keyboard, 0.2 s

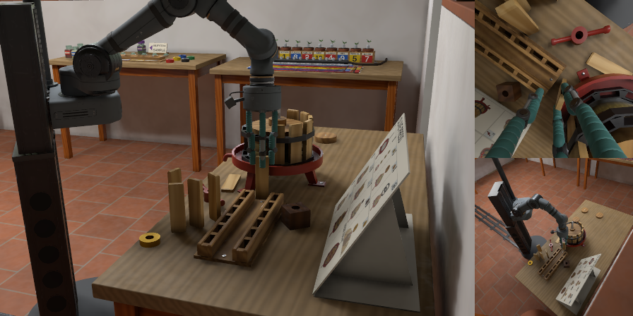R 59 438 1263, 0 99 -14, -86 7 51, 42. Base. Camera 556, -1 32 95, 100 2 0

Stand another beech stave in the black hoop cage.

> r21 x10
